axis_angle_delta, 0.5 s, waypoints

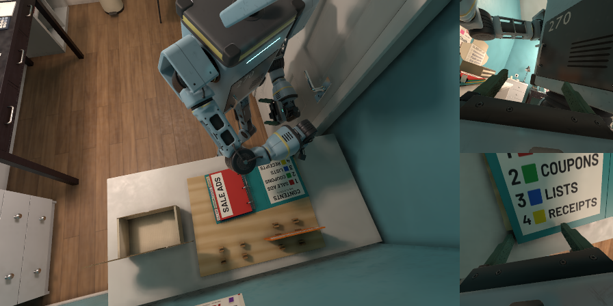R 387 -33 844, -1 -23 -97, -46 -86 20, 95. L 170 34 920, -41 -77 50, -84 53 13, 110. Base. Camera 445 -497 1795, -25 27 -93, 70 72 2

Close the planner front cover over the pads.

right position: -0.2 -1.7 1.0; rotation: -0.82 -0.05 -0.57 0.8; gripper: 9.5
left position: 0.0 0.0 0.0
base: 0.0 0.0 0.0
